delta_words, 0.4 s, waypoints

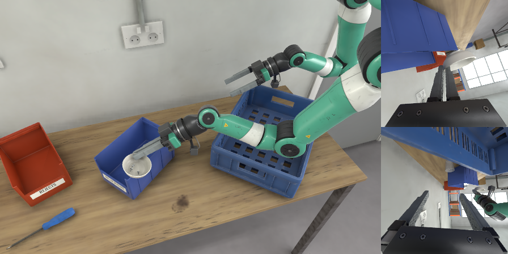R 146 627 813, -89 44 -16, 11 -13 -99, 80. L -162 655 522, -87 44 -22, 14 -22 -97, 5. Base. Camera 825, 0 72 70, 100 0 0

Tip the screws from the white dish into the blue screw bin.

R right 0 tipaway 0 L left 46 up 12 away 53 tipaway 15 ccw 3 close 5 B500500500
